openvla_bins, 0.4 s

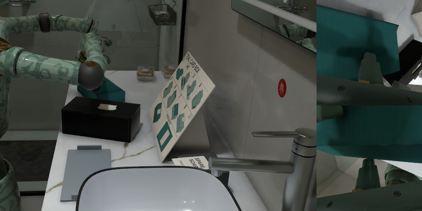R -335 -112 1762, -36 62 70, 38 78 -49, 0. L -257 -150 1809, 24 97 -11, 45 -21 -87, 0. Base. Camera 658, 5 -93 -37

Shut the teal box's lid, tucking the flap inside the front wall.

146 135 143 158 148 84 0 128 129 129 128 128 128 0 128 128 128
